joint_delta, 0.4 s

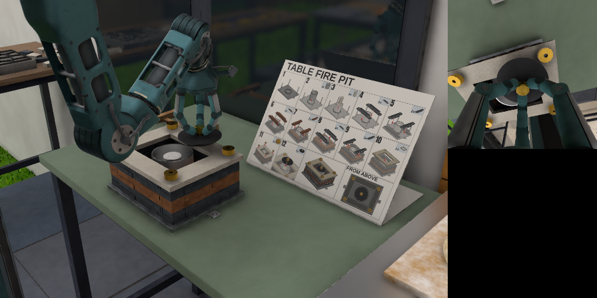R joints -27 4 124 21 -94 152, 373 192 175, 1 -1 -100, -46 -89 1, 18, tips 0 -17 152, 15 9 152, -15 9 152. Torso joints 825. Base. Camera 15 -743 603, 37 82 -44, 91 -42 -2

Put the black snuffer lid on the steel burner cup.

R407446525505522493485t500515493i481487488m518489489 B500500500
